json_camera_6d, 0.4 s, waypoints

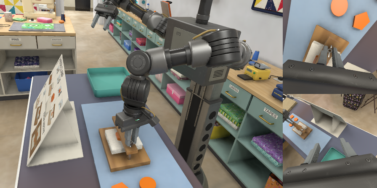R -214 -344 1111, -36 90 -25, -91 -28 31, 61. L -37 166 773, -10 87 47, -81 20 -54, 15. Base. Camera 628, 10 -87 -47
{"right": {"position": [-0.214, -0.344, 1.111], "rotation": [-0.211, -0.337, -0.917, -0.909, -0.277, 0.311], "gripper": 0.061}, "left": {"position": [-0.037, 0.166, 0.773], "rotation": [0.571, 0.441, -0.693, -0.815, 0.201, -0.544], "gripper": 0.015}, "base": [0.000, 0.000, 0.000]}

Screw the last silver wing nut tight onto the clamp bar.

{"right": {"position": [-0.215, -0.343, 1.110], "rotation": [-0.212, -0.336, -0.918, -0.909, -0.276, 0.311], "gripper": 0.061}, "left": {"position": [-0.038, 0.168, 0.773], "rotation": [-0.249, 0.434, -0.866, -0.963, -0.203, 0.175], "gripper": 0.000}, "base": [0.000, 0.000, 0.000]}
